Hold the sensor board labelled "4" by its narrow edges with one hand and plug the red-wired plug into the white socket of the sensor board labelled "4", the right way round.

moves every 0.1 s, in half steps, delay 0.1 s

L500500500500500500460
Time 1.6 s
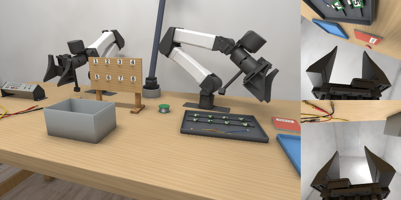C517 R393540446463521410592517466075 L602544404548553430572522566075

L489502495500500509460
L470508489503502523460
L447510481507502540475
L431510472511500550500
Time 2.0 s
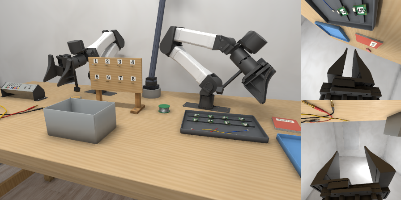C517 R393540446463521410592517466075 L598546403542559431570528566013

L418510469517496555500
L407512468526494557500
L401514468534492552500
L394516467542492544500
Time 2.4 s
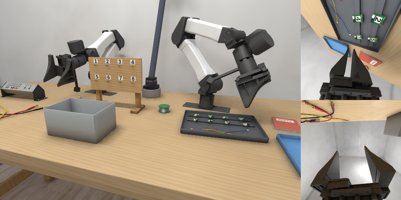C517 R393540446463521410592517466075 L581550397518579441554542573013

L392516468548490536500
L396516474551488524500
L400514474551488513500
L408514476549490502500
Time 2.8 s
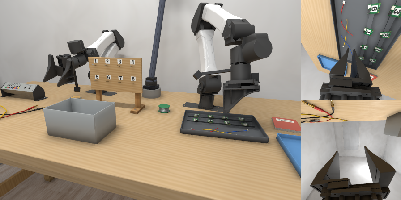C517 R393540446463521410592517466075 L560554391502595470540527588013

L422512479544492495500
L435510485534496491500
L459506493522498490500
L481502498
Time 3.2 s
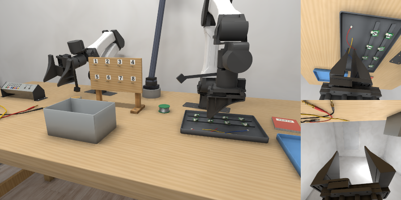C517 R393540446463521410592517466075 L546556387506600495535503594013

hold
L498500499
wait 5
R500500500500500500460 L498514495501496503500
R500500500500500500460 L495526491501492507500
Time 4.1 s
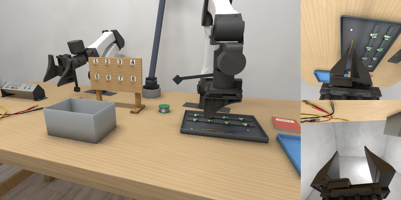C517 R393540446463521410592517466075 L544557387507600497535500594013

R500500500500500500460 L489538491500492509500
R500500500 L490546493500490509500
L493548495499490506500
R500500500500500500462 L494546498500492504500
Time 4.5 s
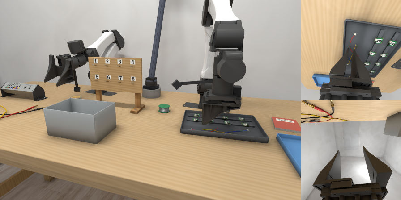C517 R393540446463521410592517466056 L543562384503600496531503595013

L496538498
L499530502
L501520503
hold
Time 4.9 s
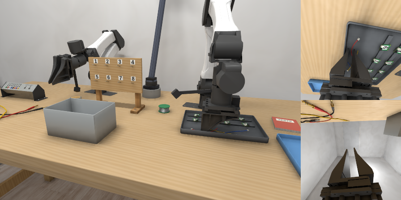C517 R393540446463521410592517466018 L542568384501600495529505596013

hold
hold
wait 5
L498514504503498503497
hold
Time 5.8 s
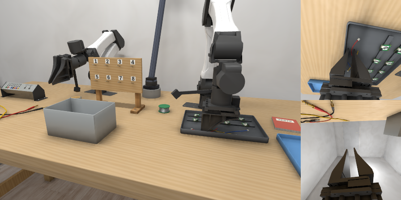C517 R393540446463521410592517466018 L542568384501600495529505596012

L499514506504498502497
hold
L499514506504498502497
hold
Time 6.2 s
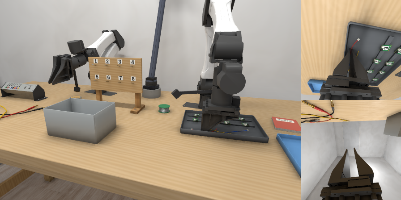C517 R393540446463521410592517466018 L542568383500600494529505596000

R501496487501498498500 L499508506
R507486464501492492500 L498496504
R513470436499486487500 L493482495
R518452408498480484500 L489464476502498501500
